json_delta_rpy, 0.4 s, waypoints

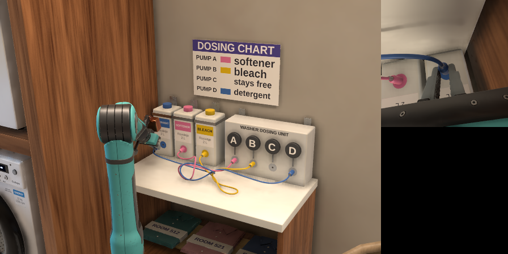R 602 357 73, 73 14 -67, -19 98 0, 16. Camera -843 -1021 859, 74 59 -33, 62 -78 -3

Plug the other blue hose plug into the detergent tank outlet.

{"arm": {"position": {"x": 9.3, "y": 4.6, "z": -5.3}, "rotation": {"roll": 0.0, "pitch": -0.4, "yaw": -4.8}, "grip": 0.00}}
